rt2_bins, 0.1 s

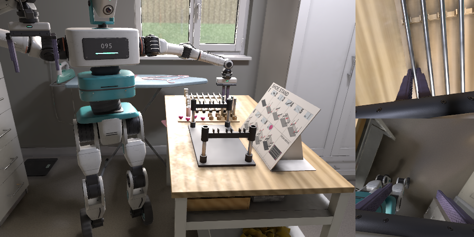R 260 -279 365, 0 0 -100, 0 -100 0, 128. L -44 784 24, 0 0 -100, -34 -94 0, 12. Base. Camera 1383 -156 553, -86 36 -36, 38 93 2

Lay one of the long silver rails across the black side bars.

0 128 128 128 128 128 128 0 128 128 138 128 128 128 255 128 128 128
